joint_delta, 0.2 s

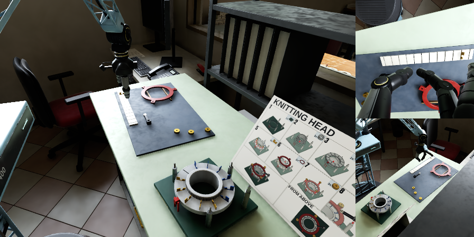R joints -34 41 18 103 -19 40 -25, 506 487 115, -1 -2 -100, 5 100 -2, 7, tips 0 -17 175, 30 124 157, 0 14 178, -30 125 157. Torso joints 580. Base. Camera 476 -516 632, 23 79 -57, 96 -28 0

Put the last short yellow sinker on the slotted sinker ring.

R452541505432487525514501t500501500i500500500m500499500r500499500 B500500500
